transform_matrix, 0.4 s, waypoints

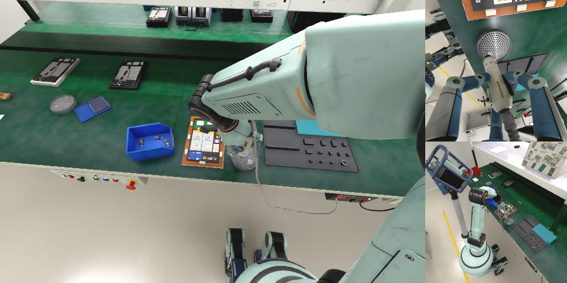R 352 137 154, 17 -42 -89, 77 -52 38, 33, tips 0 -21 145, 21 14 146, -24 14 146. Base. Head 5 58. Camera 50 216 636, 53 5 -85, 9 -100 0
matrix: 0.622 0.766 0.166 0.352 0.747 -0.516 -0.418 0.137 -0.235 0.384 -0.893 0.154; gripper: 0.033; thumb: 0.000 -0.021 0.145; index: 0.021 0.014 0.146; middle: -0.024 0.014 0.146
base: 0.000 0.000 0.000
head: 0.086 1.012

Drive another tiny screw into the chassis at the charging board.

matrix: 0.629 0.759 0.169 0.347 0.740 -0.519 -0.428 0.104 -0.237 0.394 -0.888 0.132; gripper: 0.018; thumb: -0.001 -0.018 0.144; index: 0.016 0.013 0.144; middle: -0.015 0.008 0.142
